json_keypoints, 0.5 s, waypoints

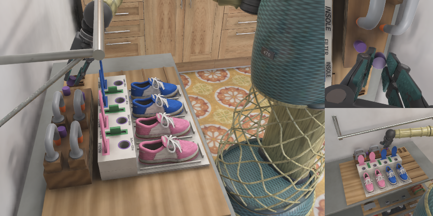R 835 -253 180, 46 -15 -88, 80 -36 48, 24. Base. Camera 971 645 721, -37 -69 -63, -88 47 0
{"arm": {"points": [780.3, -235.6, 285.3, 817.6, -245.6, 169.6, 853.1, -261.4, 190.9]}, "base": [0.0, 0.0, 0.000]}

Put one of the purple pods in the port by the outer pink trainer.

{"arm": {"points": [724.9, -137.8, 356.8, 780.0, -158.2, 250.4, 808.3, -169.3, 274.2]}}
